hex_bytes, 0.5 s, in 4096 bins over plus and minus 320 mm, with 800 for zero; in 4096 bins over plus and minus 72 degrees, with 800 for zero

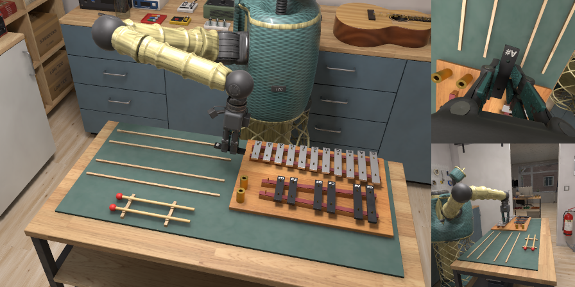R 54 853 1093, -9 100 0, 24 2 97, 23. Base. Camera 977, 0 61 79, 100 -1 0

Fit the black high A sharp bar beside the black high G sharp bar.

6B97297DA7A97EDC95DFF800800800
